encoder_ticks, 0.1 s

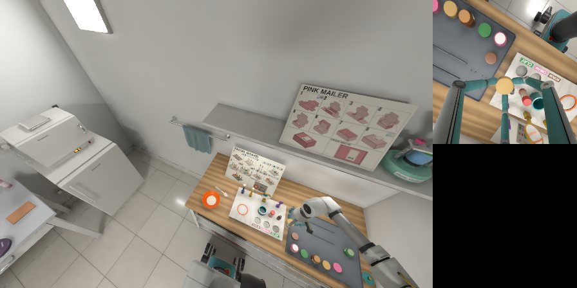R joints 90 70 -104 104 -94 76 130, 452 -333 139, 0 0 -100, 9 100 0, 37, tips 0 -25 199, 21 12 200, -22 13 200. Torso joints 442. Base. Camera 53 17 1166, 62 25 -74, 36 -93 -1
3069,2839,865,3229,977,2909,3526,37,0,-25,199,21,12,200,-22,13,200,442,0,0,2048

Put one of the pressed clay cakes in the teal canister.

3067,2735,870,3225,976,2907,3506,22,0,-17,197,10,6,196,-11,6,196,442,0,0,2048
